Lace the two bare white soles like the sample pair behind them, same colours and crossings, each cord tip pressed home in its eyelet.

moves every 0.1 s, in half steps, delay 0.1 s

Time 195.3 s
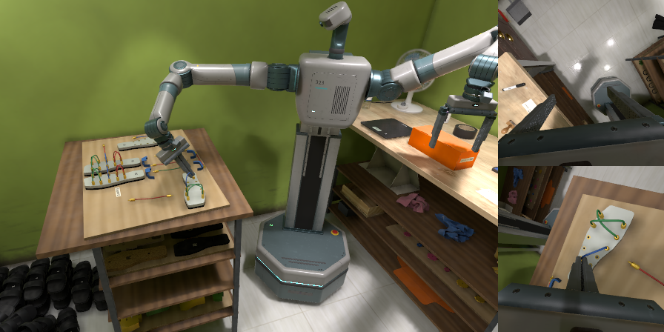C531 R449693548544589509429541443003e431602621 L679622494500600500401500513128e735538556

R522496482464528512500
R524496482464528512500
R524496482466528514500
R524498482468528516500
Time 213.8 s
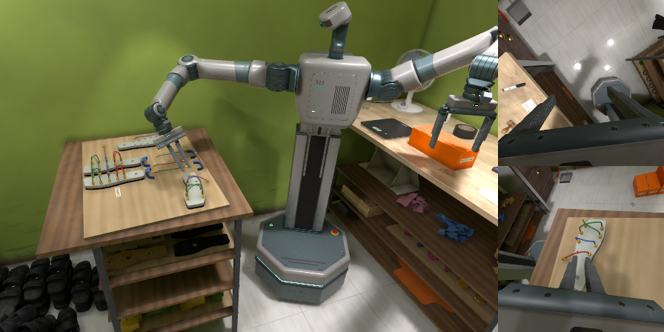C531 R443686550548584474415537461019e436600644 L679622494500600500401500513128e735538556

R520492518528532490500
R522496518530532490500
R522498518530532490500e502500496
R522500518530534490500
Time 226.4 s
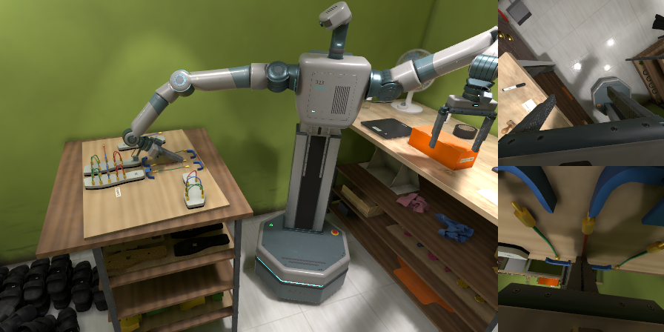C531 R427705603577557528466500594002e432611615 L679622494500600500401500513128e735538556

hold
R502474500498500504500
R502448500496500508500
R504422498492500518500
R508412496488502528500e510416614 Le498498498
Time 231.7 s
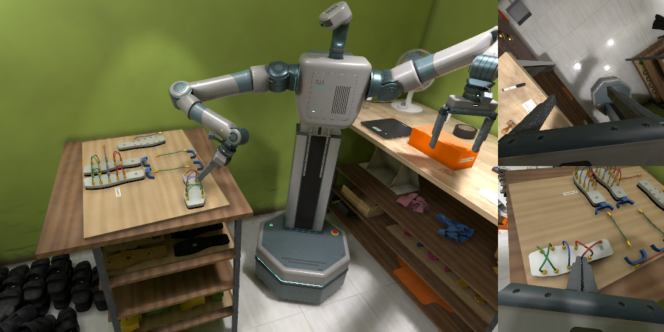C531 R456694545440580507512500599002e435618593 L679622494500600500401500513128e735538556

R502516502
R502520502498500496500
R500524502494500494500
R498534502
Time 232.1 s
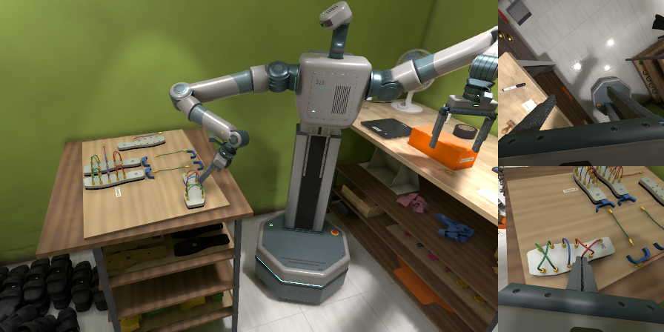C531 R457697545441580506512501599002e435619593 L680622494500600500401500513128e735537556

R498542504
R498542504
hold
R498520502
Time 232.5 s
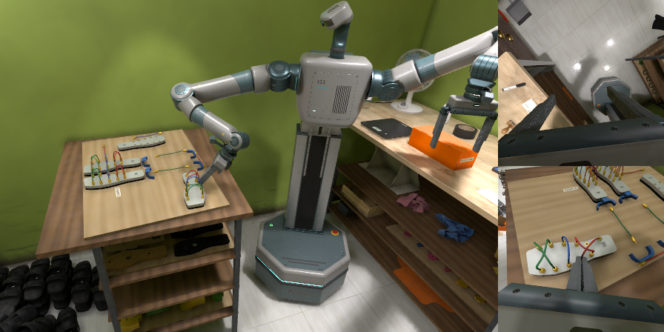C531 R457699545439579505512503599002e435621593 L680622494500600500401500513128e735537556

R498510502
R498506502
hold
hold
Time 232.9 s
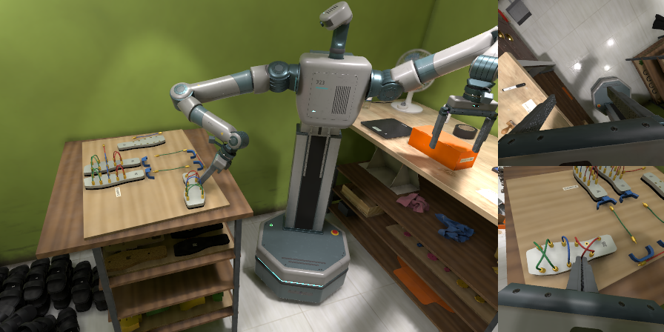C531 R457698545441581506512502599002e435620594 L680622494500600500401500513128e735538556

hold
hold
R498508504500500496516
hold
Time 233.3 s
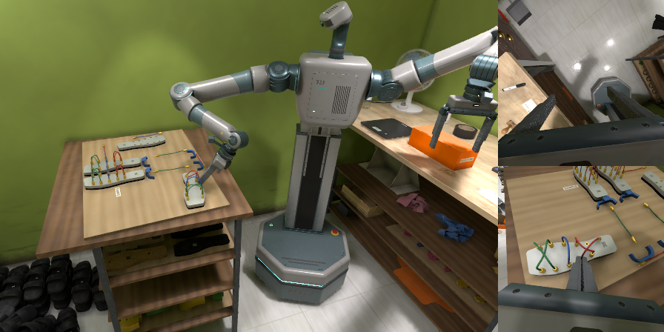C531 R457699545441581505512502599014e435620594 L680622494500600500401500513128e735538556

hold
hold
R504494502
R514476500
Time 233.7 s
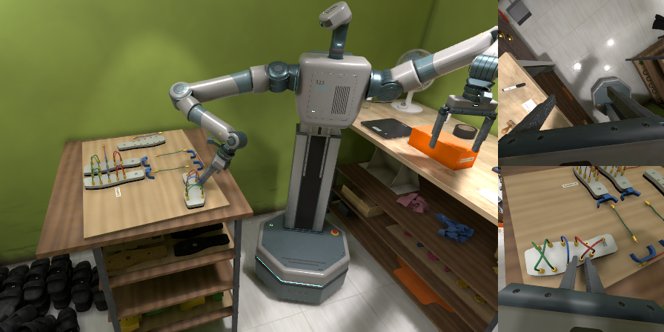C531 R456699545442582505512502599018e434619595 L679622494500600500401500513128e735538556

R524458500502498500500
R526454502508488498500
R520460504514478494500
R510470508520470492500e496478504
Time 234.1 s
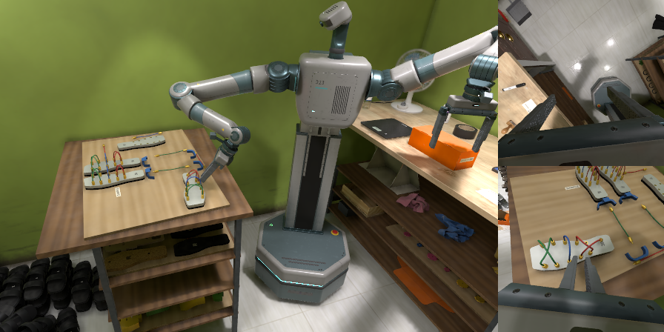C531 R460693545443582505506498600018e434618594 L680622494500600500401500513128e735537556

R504476508524466492500e492474508
R498482510524464492500
R494484510524464492500
R492486510524462490500
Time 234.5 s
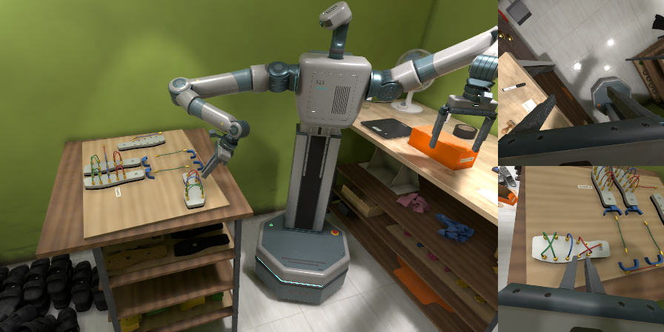C531 R460689546446584505484484597018e433614596 L679622494500600500401500513128e735538556

R490488510524462490500
R490488512522462490500
R490490512522462490500
R490488512522462490500
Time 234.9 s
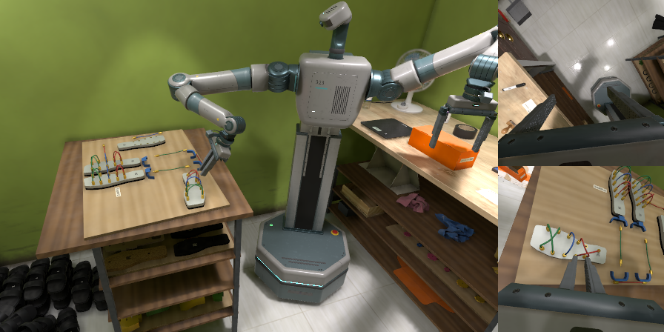C531 R458687548451587505461472588018e432610602 L679622494500600500401500513128e735538556

R490490512522460490500
R490490512520460492500
R490490512520460492500
R490490512520462492500
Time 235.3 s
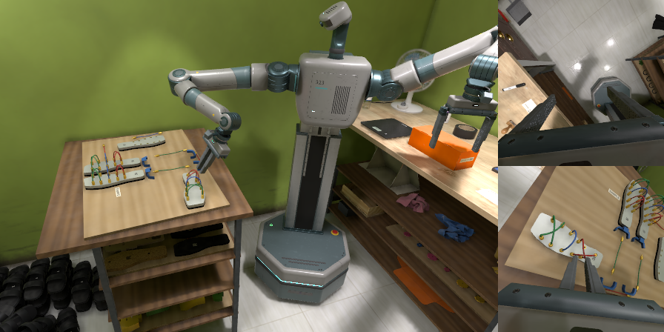C531 R457686550454589505440465571018e431607607 L679622494500600500401500513128e735538556

R490490512520460490500
R488490512520460490500
R488490512518460490500
R490490512518460490500
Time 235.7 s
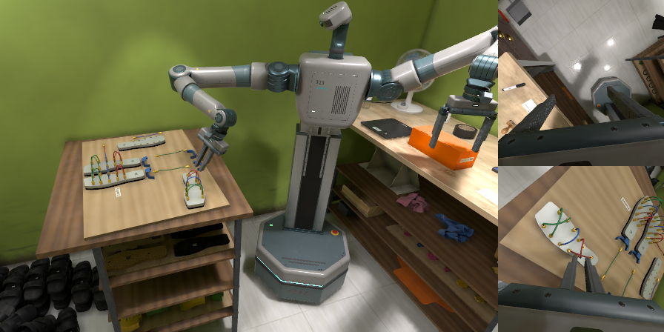C531 R454684551458591505422461550018e431604613 L679622494500600500401500513128e735538556

R490490512518460492500
R490490512518460492500
R488492514516458490500
R488492512516458490500
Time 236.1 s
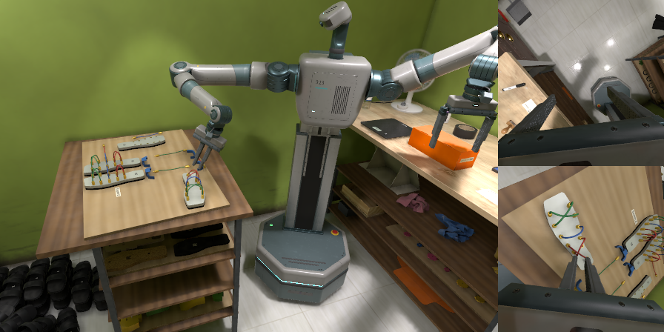C531 R453683553462592506411462525018e431601618 L679622494500600500401500513128e735538556

R488492514516458490500
R490492512516458492500
R490492512514458492500
R490492512514458490500
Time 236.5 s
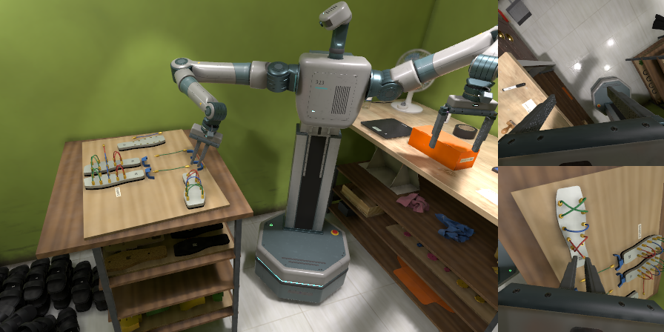C531 R450682555466594505406466497018e431599623 L679622494500600500401500513128e735538556

R488492514514458490500
R488492514514458490500
R488492514514458492500
R488494514512460492500
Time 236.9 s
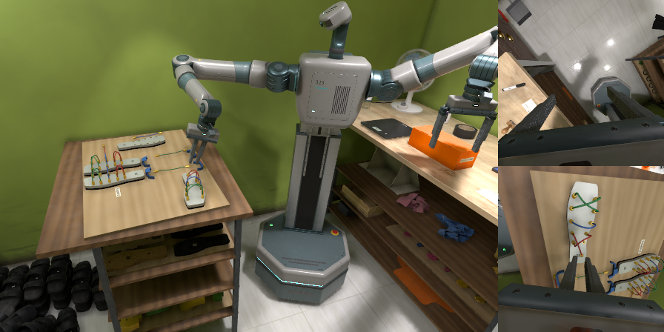C531 R448681557471595505408474471018e432596628 L679622494500600500401500513128e735538556

R490494514510462492500
R486494516508466492500e504496530
R484492516508472494500e504498528
R488494512504482496500e504498520
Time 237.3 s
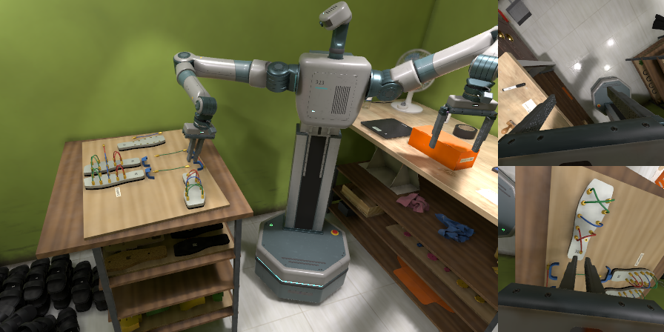C531 R446680560474596505416480450018e433595633 L679622494500600500401500513128e735538556

hold
hold
hold
R498508500500494494500
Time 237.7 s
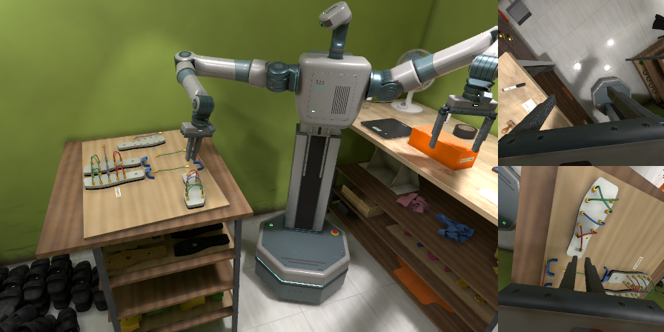C531 R445680560475597505417481447018e433594635 L679622494500600500401500513128e735538556

R492520500498488486500
R490528500496480480500
R490530500494478476500
R492530498492476476500
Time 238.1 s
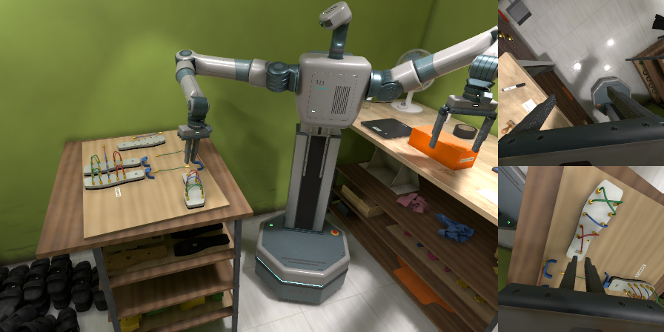C531 R443684560485599501421489439018e434593638 L679622494500600500401500513128e735538556

R494532498492478476500
R496538500492482484500
R498544500494490490500
R500542500
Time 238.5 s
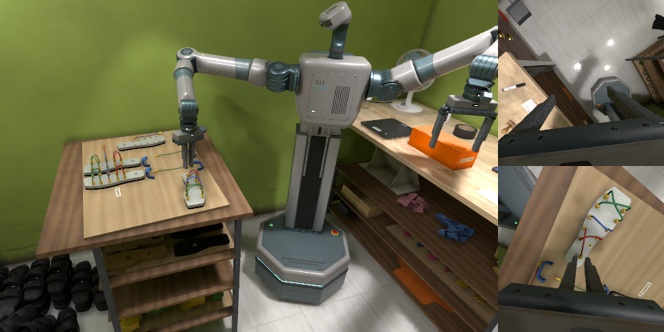C531 R442691560496600496428495431018e435592640 L679622494500600500401500513128e735538556

R502532500
R502518500
R502506502500500500500
hold
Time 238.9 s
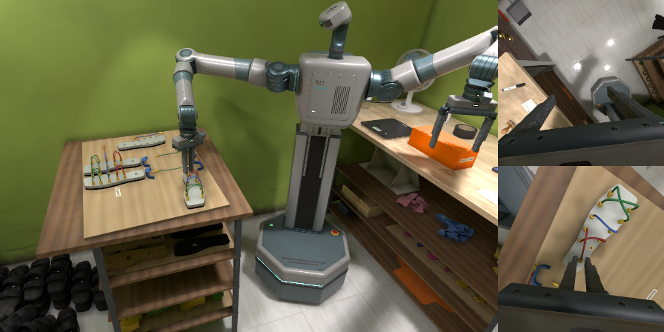C531 R442696559497600496428495431018e434593639 L679622494500600500401500513128e735538556

hold
hold
R502498502500500500482
hold
hold
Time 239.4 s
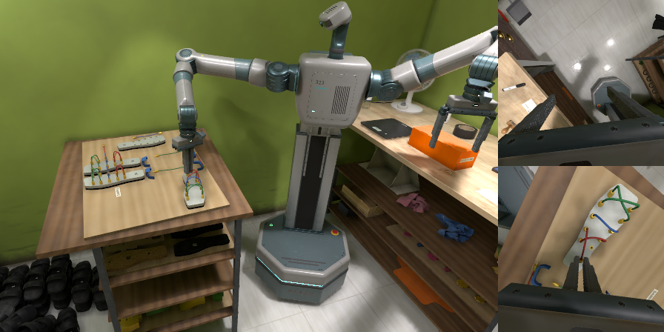C531 R442696559497600496428495431003e434593639 L679622494500600500401500513128e735538556

hold
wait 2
R500488498496498498500
R502480494494496494500
R502480490488494486500
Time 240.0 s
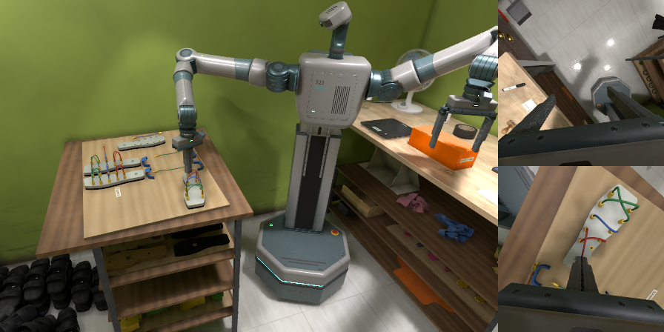C531 R442694559499600495429495430003e435592640 L679622494500600500401500513128e735538556

R502486488484492480500
R500492486478492474500
R500494486476490472500
R500496484474488470500
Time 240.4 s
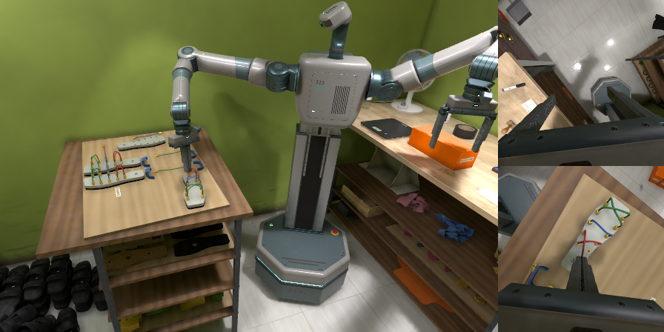C531 R442693557513598484432497427003e436591644 L679622494500600500401500513128e735538556

R500496482474488470500
R500498482476490468500e502516510
R500498482476490470500e498524498
R500498482478490472500e496524492
